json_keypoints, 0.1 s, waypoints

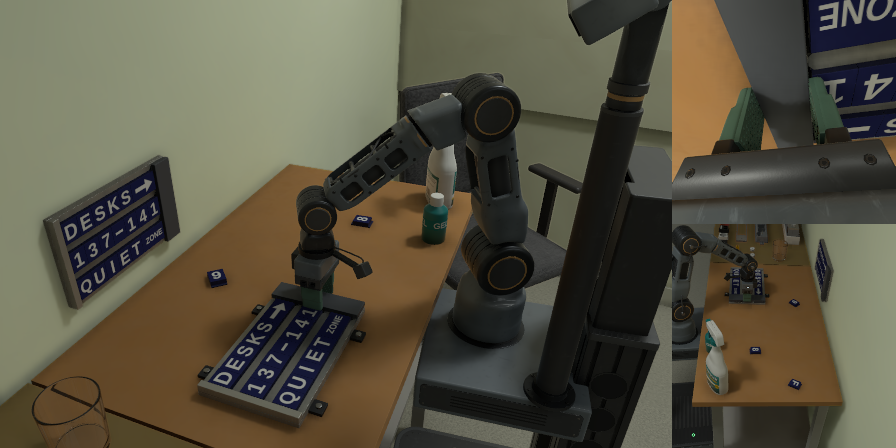R 387 136 36, 0 -1 -100, 10 99 -1, 45. Base. Camera 111 970 690, 24 -84 -49, -96 -27 0
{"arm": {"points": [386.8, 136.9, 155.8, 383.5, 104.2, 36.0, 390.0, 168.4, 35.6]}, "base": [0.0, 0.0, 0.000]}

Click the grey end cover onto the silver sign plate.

{"arm": {"points": [387.9, 135.4, 155.7, 384.2, 100.6, 35.5, 391.2, 171.8, 36.0]}, "base": [0.8, 0.0, 0.000]}
